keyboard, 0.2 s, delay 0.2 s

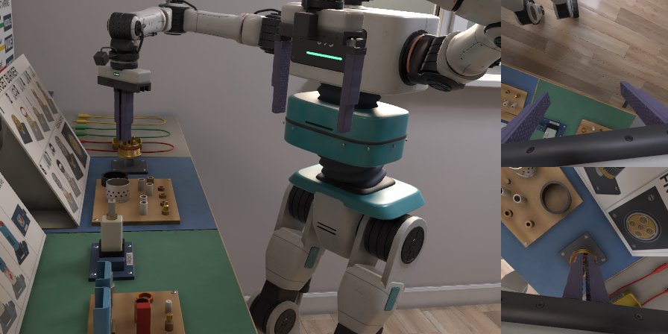R -281 383 1315, 0 100 0, -84 0 54, 6. L 111 199 881, 0 100 0, 69 0 -73, 128. Base. Camera 1323, 2 32 95, 100 -8 0

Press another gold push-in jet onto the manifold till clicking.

R> z15
